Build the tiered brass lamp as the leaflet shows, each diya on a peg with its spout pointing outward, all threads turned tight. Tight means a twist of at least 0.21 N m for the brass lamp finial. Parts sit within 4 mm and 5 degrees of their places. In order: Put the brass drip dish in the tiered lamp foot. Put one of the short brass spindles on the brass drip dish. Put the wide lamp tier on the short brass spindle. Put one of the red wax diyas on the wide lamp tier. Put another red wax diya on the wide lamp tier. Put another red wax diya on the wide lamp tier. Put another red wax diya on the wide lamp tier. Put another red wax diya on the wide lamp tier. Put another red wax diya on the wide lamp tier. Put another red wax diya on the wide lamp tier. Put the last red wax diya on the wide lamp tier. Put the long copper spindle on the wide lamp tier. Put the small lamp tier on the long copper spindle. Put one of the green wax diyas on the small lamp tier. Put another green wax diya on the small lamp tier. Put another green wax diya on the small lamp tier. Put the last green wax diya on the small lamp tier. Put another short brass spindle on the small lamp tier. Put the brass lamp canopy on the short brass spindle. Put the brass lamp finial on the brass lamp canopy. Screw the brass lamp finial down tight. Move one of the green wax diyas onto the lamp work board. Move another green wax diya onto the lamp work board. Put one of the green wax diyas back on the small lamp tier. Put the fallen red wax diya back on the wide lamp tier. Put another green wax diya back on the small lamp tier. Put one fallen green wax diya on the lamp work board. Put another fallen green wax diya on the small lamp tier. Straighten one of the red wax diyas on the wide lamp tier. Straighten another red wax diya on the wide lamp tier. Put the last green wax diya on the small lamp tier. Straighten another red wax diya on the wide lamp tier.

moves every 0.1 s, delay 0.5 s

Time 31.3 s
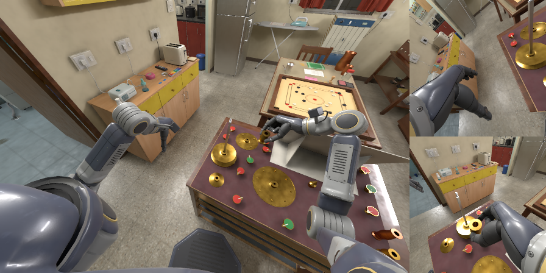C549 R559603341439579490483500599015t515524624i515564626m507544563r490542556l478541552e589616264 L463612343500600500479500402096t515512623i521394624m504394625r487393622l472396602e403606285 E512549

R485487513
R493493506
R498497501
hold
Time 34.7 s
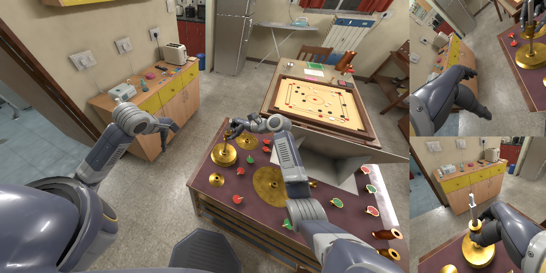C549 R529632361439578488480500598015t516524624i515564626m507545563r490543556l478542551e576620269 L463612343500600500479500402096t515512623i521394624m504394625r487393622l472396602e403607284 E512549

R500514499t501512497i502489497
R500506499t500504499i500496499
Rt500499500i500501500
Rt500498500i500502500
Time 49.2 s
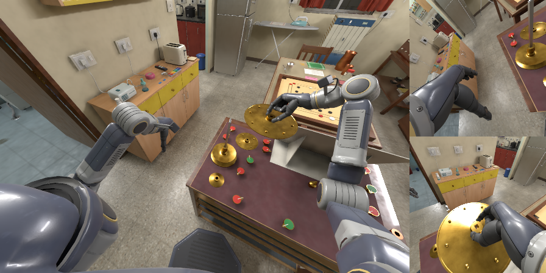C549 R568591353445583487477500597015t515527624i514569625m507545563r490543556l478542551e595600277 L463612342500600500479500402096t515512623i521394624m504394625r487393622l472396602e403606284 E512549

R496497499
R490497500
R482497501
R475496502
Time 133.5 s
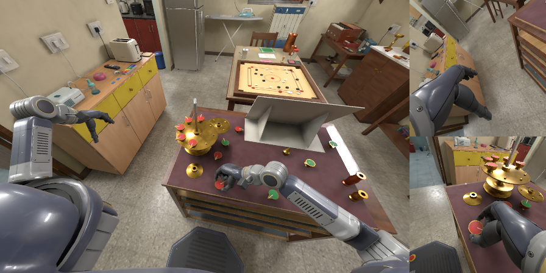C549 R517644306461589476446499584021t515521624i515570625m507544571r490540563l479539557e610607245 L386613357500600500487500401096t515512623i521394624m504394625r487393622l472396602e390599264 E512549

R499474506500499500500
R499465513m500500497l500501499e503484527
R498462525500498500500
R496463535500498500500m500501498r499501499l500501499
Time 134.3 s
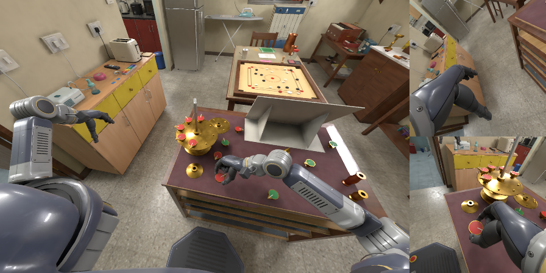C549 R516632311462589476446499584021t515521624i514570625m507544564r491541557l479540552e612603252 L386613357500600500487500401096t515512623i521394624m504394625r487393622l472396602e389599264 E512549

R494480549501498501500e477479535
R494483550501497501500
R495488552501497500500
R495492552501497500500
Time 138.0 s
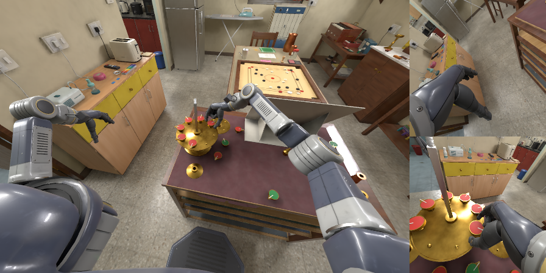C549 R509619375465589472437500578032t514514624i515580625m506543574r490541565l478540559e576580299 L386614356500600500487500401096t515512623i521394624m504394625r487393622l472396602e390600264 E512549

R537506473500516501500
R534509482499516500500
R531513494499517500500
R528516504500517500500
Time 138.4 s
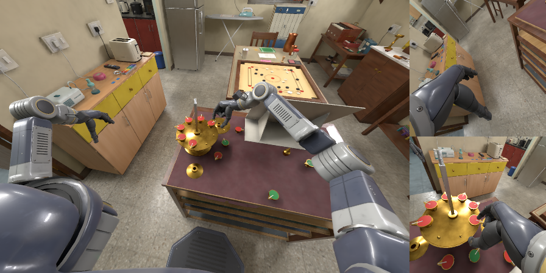C549 R519611367461589478449500586033t515513624i515580625m506543574r490540566l479539560e590580293 L386614356500600500487500401096t515512623i521394624m504394625r487393622l472396602e390599264 E512549

R525519517500517500500
R522522527500516500500e495503504
R517524534500515500500e489501512
R515523538500515500500e484502517
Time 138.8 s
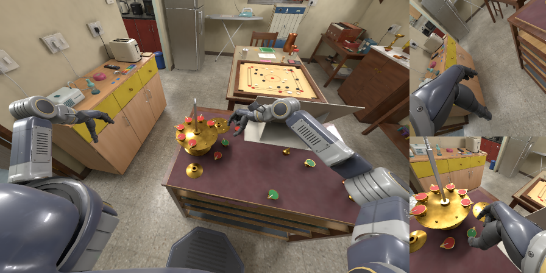C549 R534615358456589488472500596034t515513624i515580625m506543574r490540566l479539560e607585277 L386613356500600500487500401096t515512623i521394624m504394625r487393622l472396602e389599264 E512549

R513524538500515500500e481503519
R512524536501513500500e480502519
R509521527501510499500
R506517517501507499500
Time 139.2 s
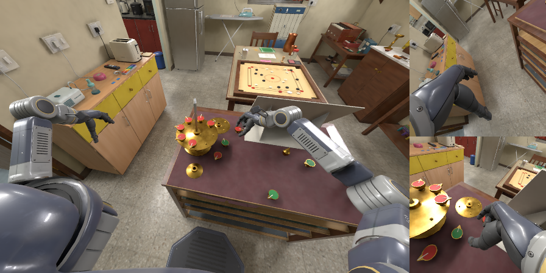C549 R545624368454589499497500600034t515513624i515580625m506543574r490540566l479539560e608588273 L386613356500600500487500401096t515512623i521394624m504394625r487393622l472396602e389600264 E512549

R502510507
R501503501
R501499499500500500500
hold
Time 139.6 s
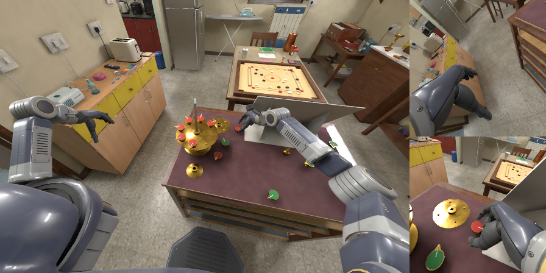C549 R550636385455589508519500598034t515513624i515580625m506543574r490540566l479539560e600589282 L386614356500600500487500401096t515512623i521394624m504394625r487393622l472396602e390600264 E512549

hold
R500506499
R499512500
R499514500
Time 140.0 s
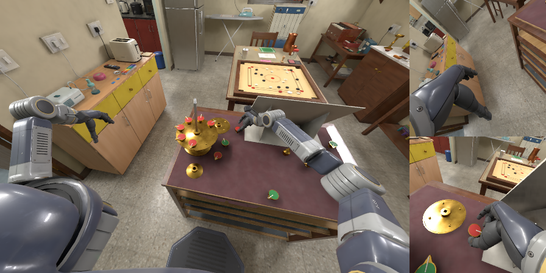C549 R551638388456589510522500598034t515513624i515580625m506543574r490540566l479539560e598590283 L386613356500600500487500401096t515512623i521394624m504394625r487393622l472396602e390600264 E512549

R500511499
R501507498
hold
hold
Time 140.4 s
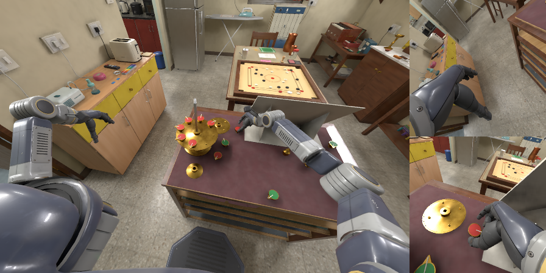C549 R551641388456589510521500598034t515513624i515580625m506543574r490540566l479539560e597591283 L386614356500600500487500401096t515512623i521394624m504394625r487393622l472396602e390600264 E512549

R500499499t500504500i500496500
Rt500505500i500495500
Ri500495500
Rt500504500i500495500
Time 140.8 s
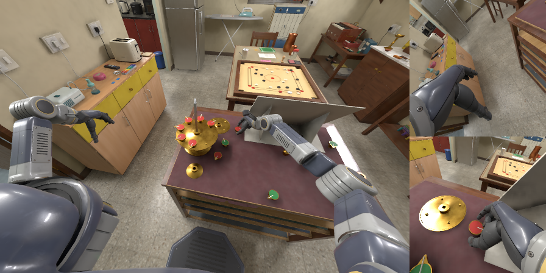C549 R551645388456589510521500598034t515513624i515580625m506543574r490540566l479539560e596593283 L386614356500600500487500401096t515512623i521394624m504394625r487393622l472396602e390600264 E512549

Rt500504500i500495500
Ri500495500
Rt500504500i500495500
Rt499501500i500498500
Rt500506499i501494499m500500498r500501499l500500499
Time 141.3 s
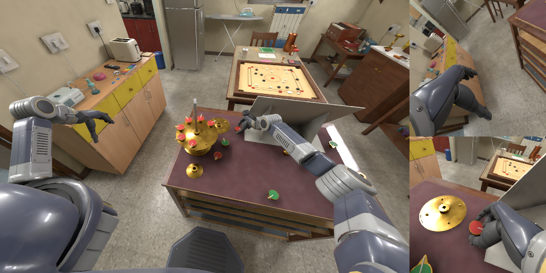C549 R551645388456589510521500598027t515517624i515575625m506543574r490540566l479539560e595593283 L386614356500600500487500401096t515512623i521394624m504394625r487393622l472396602e390600264 E512549

Rt500511498i501489498m500500497r500500497l501500497
Rt501511498i501489497m500500497
Rt501513498i501487497m500500497r500500497
Rm500500497r500500497l501500497
Rm500500497
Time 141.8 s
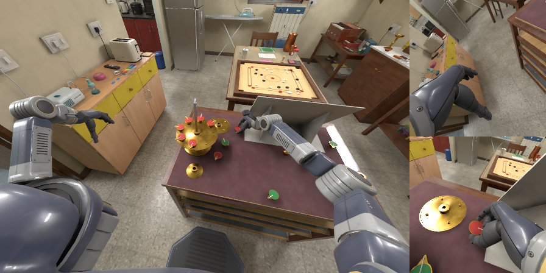C549 R551644388456589510522500598023t515520625i515572626m506543574r490540566l479539560e596593283 L386614356500600500487500401096t515512623i521394624m504394625r487393622l472396602e390600264 E512549

Rt501514497i502487497m500500497r500500497
R501498499m500500497r500500497l500500498
R500492499m500500497l500500498
R499484498m500500497r500501497
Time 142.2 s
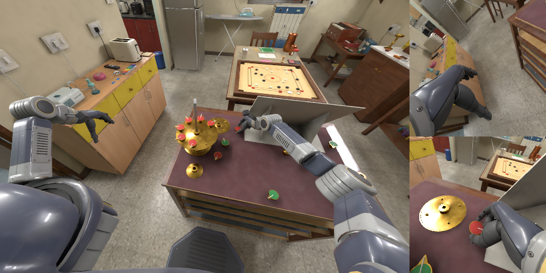C549 R551645388456589510521500598021t515521624i515570625m506543571r490540563l479539557e596593283 L386614356500600500487500401096t515512623i521394624m504394625r487393622l472396602e390600264 E512549

R495473493m500500497l500501498
R488465488e510486500
R479462482500499500500e510485500
R470465476500498500500m500502499r499501499l500501499e508487500
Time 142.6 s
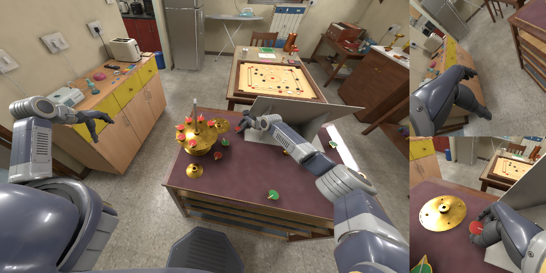C549 R551644388456589510521500598021t515521624i515570625m507544567r490540560l480539554e596593283 L386614356500600500487500401096t515512623i521394624m504394625r487393622l472396602e390600264 E512549

R465469472500498500500
R462473470500498500500
R461475470500498501500r500502499l500501500
R461476470499497501500e495491508
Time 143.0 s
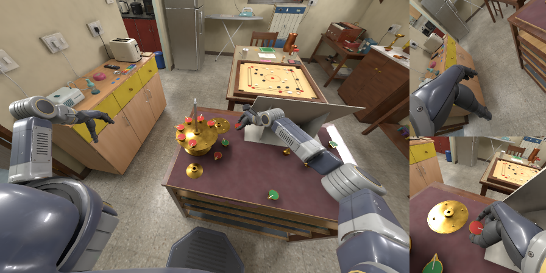C549 R548634386456589510522500598021t515521624i515570625m507544564r491541557l479540552e599589283 L386614356500600500487500401096t515512623i521394624m504394625r487393622l472396602e389600264 E512549

R462479470e493490510
R465485472500498500500e491494510
R474497479
R485507487500499500500
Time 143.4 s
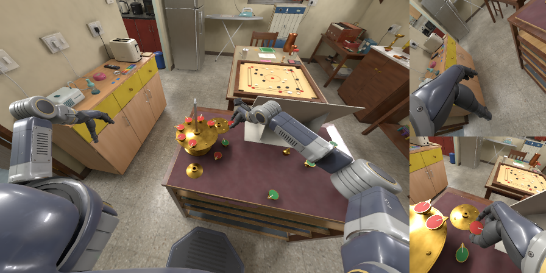C549 R533620375456589509519499598021t515521624i515570625m507545563r490541556l478541551e601585283 L386614356500600500487500401096t515512623i521394624m504394625r487393622l472396602e390600264 E512549

R494507493
hold
hold
hold
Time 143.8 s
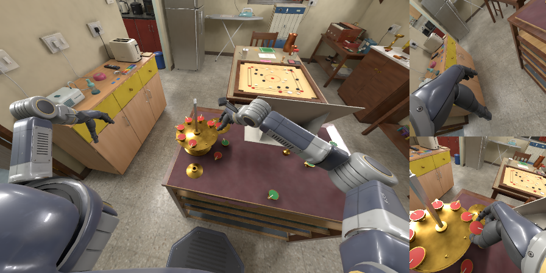C549 R516612363455589508516500599022t515521624i515570625m507545563r490543556l478541551e599582286 L386614356500600500487500401096t515512623i521394624m504394625r487393622l472396602e390600264 E512549

R500506499
R499513500500501500500
R499514499
R500511499500501500500t502510498i501490498
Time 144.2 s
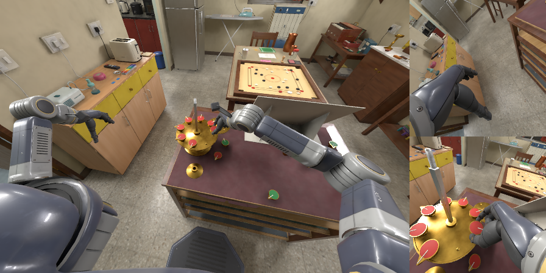C549 R512614359455589507516500599022t515521624i515570625m507545563r490543556l478541551e597583287 L386613356500600500487500401096t515512623i521394624m504394625r487393622l472396602e390599264 E512549

R501506499t500503500i500497500
Rt500499500i500501500
R501500498t499498500i500502500
Rt499497500i500503500
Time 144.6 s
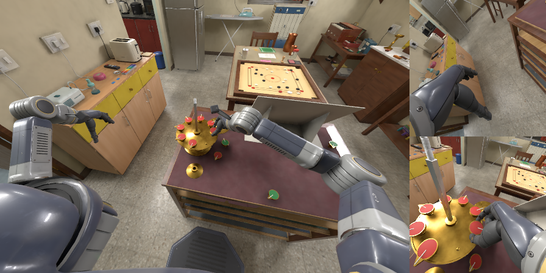C549 R512618359455589508516500599022t515521624i515570625m507545563r490543556l478541551e596586286 L386613356500600500487500401096t515512623i521394624m504394625r487393622l472396602e390599264 E512549

Rt500496500i500504500
Rt500495500i500506500m500499505r500498504l500500503
Rm500498507l500499503
Rm500498507r500498507l501498506
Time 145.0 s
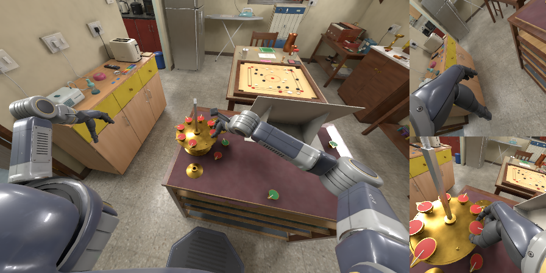C549 R512620360455589508517500599024t516520625i515572626m507545563r490543556l478541551e596587286 L386613356500600500487500401096t515512623i521394624m504394625r487393622l472396602e390599264 E512549

Rm500499507
Rr500500504l500500503
Rr500500502l500500502
Rr500500502l500500502
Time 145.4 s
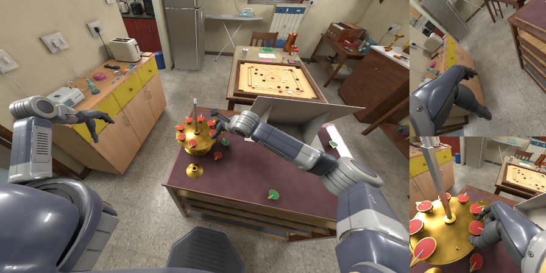C549 R512620359455589508517500599030t515515624i515577626m507545565r490542557l478541552e596587286 L386613356500600500487500401096t515512623i521394624m504394625r487393622l472396602e390599264 E512549

Rm500500501r500500502l501499502
hold
R502498499t500499500i500501500
R505489499500499500500e504492501
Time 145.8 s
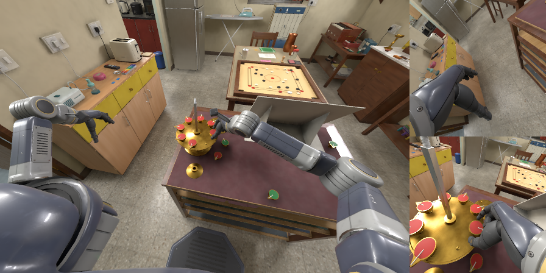C549 R512620359455589508517500599032t515514624i515579625m507543573r490541565l478540559e596587286 L386613356500600500487500401096t515512623i521394624m504394625r487393622l472396602e390599264 E512549

R511482499500498500500e509488499
R526489499500495500500i500501500e518494488
R540502499500493500500e525501477
R546513500500492501500e526506472
R544521498500491500500e521509472
R536528493500490500500e516513473
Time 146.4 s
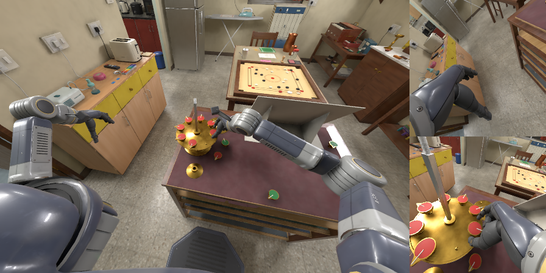C549 R513617359455589507516500599033t515513624i515579625m507543574r490541566l479539560e597586286 L386613356500600500487500401096t515512623i521394624m504394625r487393622l472396602e390599264 E512549

R523530487501490500500e511515475
R498526479501491500500e503515485
R474518474500493500500e495513496
R463514474500496500500e491512502
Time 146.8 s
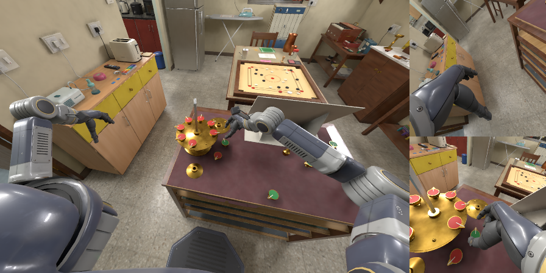C549 R529620359454589502506500600033t515513624i515580625m507543574r490541566l479539560e606585278 L386613356500600500487500401096t515512623i521394624m504394625r487393622l472396602e389599264 E512549

R462513477500497500500
R471513482
R481512488500498500500
R491507494
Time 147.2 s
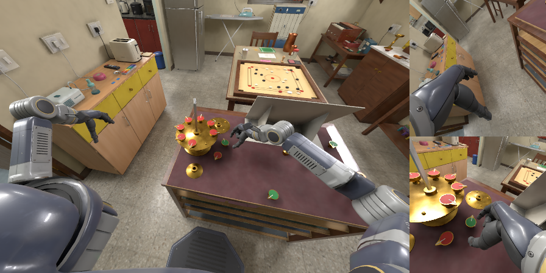C549 R534631353454589497492499600033t515513624i515580625m507543574r490541566l479539560e611591268 L386613356500600500487500401096t515512623i521394624m504394625r487393622l472396602e389599264 E512549

R498502498500500500500
hold
hold
R500505498
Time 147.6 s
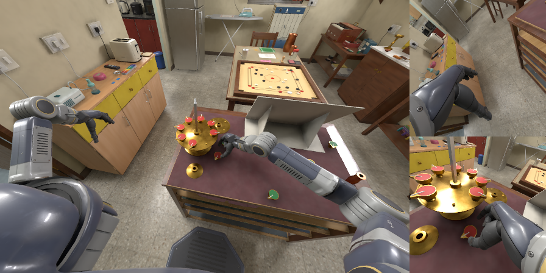C549 R520637344455589495488500599033t515513624i515580625m507543574r490541566l479539560e607597269 L386614356500600500487500401096t515512623i521394624m504394625r487393622l472396602e390600264 E512549

R499511497
R500513497
R501512498
R501507499
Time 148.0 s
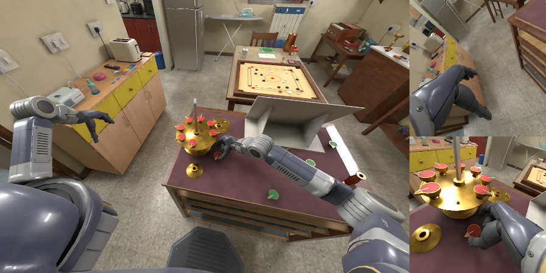C549 R518639343455589494487500599033t515513624i515580625m507543574r490541566l479539560e605598269 L386614356500600500487500401096t515512623i521394624m504394625r487393622l472396602e390600264 E512549

hold
hold
Rt500504500i500496500
Rt500505500i500495500
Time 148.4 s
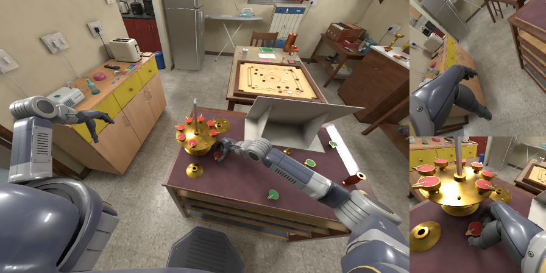C549 R518643343455589494487500599033t515513624i515580625m507543574r490541566l479539560e605601268 L386614356500600500487500401096t515512623i521394624m504394625r487393622l472396602e390600264 E512549

Rt500505500i500495500
Rt500504500i500495500
Rt500504500i500495500
Rt500504500i500495500
Rt500504500i500494500
Rt500501500i500497500
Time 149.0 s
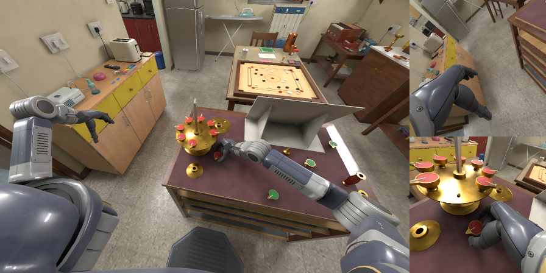C549 R518644343455589494487500599030t515516624i515577625m507543574r490541566l479539560e604601267 L386614356500600500487500401096t515512623i521394624m504394625r487393622l472396602e390600264 E512549

Rt500506499i501493499m500500499r500500499l500500499
Rt501512497i502489497m500500497r500500497l500500497
Rt501514497i502487497l501500497
Rt501515497i501486497m500500497r500500497
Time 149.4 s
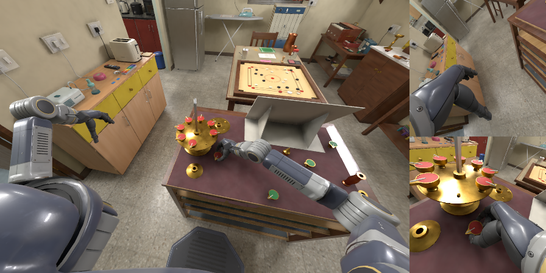C549 R518644343455589494487500599022t515520625i515572626m507543574r490541566l479539560e604601267 L386614356500600500487500401096t515512623i521394624m504394625r487393622l472396602e390600264 E512549

Rm500500497r500500497l501501497
Rm500500497
Rm500500497r500500497
Rt501510498i502489498l500500499
Rt500504499i500496499m500500501r500500501l500499500
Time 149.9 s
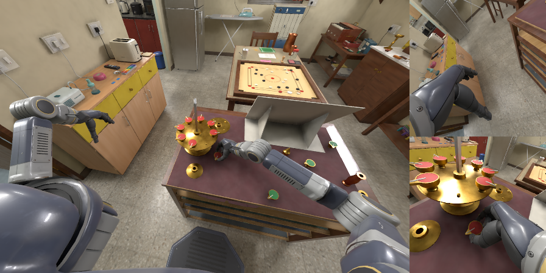C549 R518644343455589494487500599021t515521624i516570625m507543571r490541563l479539557e604601267 L386614356500600500487500401096t515512623i521394624m504394625r487393622l472396602e390600264 E512549

Rt500499500i500501500l500500501
Rt500498500i500502500
Rt500497500i500503500
Rt500496500i500504500
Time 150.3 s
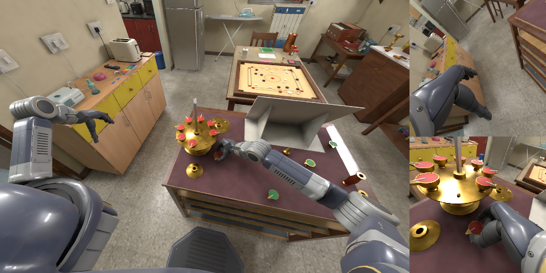C549 R518644343455589494487500599020t515521624i515570626m507543568r490541560l479540554e604601267 L386614356500600500487500401096t515512623i521394624m504394625r487393622l472396602e390600264 E512549

Rt500494500i500507500m500500503r500500502l500500502
Rt500496500m500500504
Rt500498500r500499503l500500503
Rm500500502r500500502
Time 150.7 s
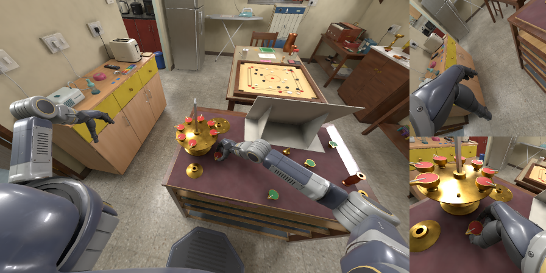C549 R518644343455589494487500599023t515519624i515572626m507543569r490541561l479540555e604601267 L386614356500600500487500401096t515512623i521394624m504394625r487393622l472396602e390600264 E512549

Rr500500502l500500502
Rm500500501r500500502
hold
Rl500499501
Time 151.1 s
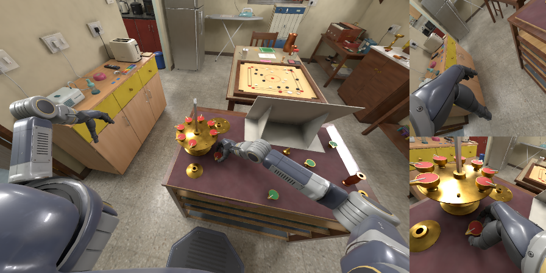C549 R518644343455589494487500599032t515514624i515579626m507543572r490541563l479540557e604601267 L386614356500600500487500401096t515512623i521394624m504394625r487393622l472396602e390600264 E512549

hold
R501498499
R504488499e505491503
R510477499
R525474498
R540477498
R549484498e523484478
R551491498e521487475
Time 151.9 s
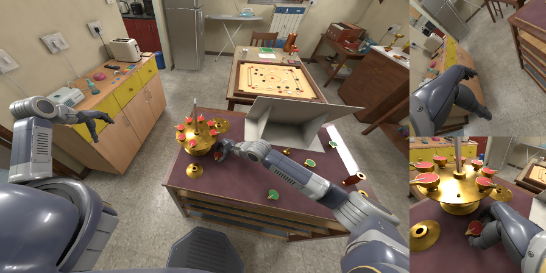C549 R518644343455589494487500599032t515514624i515580626m507543574r491540566l478539560e604601267 L386614356500600500487500401096t515512623i521394624m504394625r487393622l472396602e390600264 E512549

R551495498e517491474
R549496498
R541496498
R530497498
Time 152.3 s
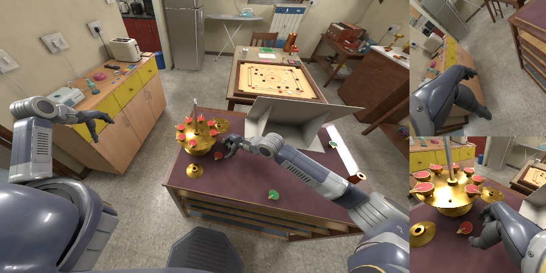C549 R528634343455589495487500599032t515514624i515580626m507543574r491540566l478539560e611595264 L386614356500600500487500401096t515512623i521394624m504394625r487393622l472396602e390600264 E512549

R515499499
hold
R500500499
hold
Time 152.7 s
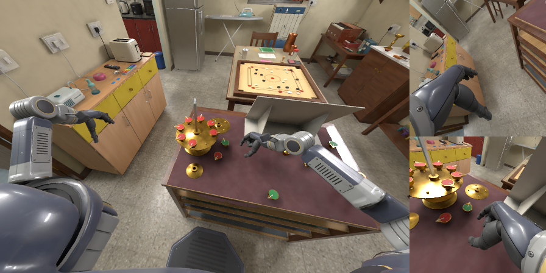C549 R549631342455589495487499599032t515514624i515580626m507543574r491540566l478539560e619591252 L386613356500600500487500401096t515512623i521394624m504394625r487393622l472396602e389599264 E512549

B500501500
B500509500
B501523500
B501534499
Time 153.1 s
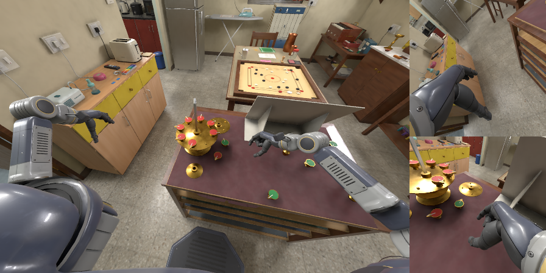C549 R557631342455589495487499599032t515514624i515580626m507543574r491540566l478539560e620591249 L386613357500600500487500401096t515512623i521394624m504394625r487393622l472396602e389599264 E512549

B501534499
B501524500
hold
hold
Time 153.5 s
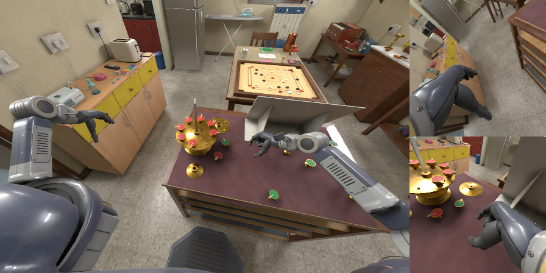C549 R557631342454589495487499599032t515514624i515580626m507543574r491540566l478539560e619591249 L385613357500600500487500401096t515512623i521394624m504394625r487393622l472396602e388600264 E512549

hold
hold
hold
hold
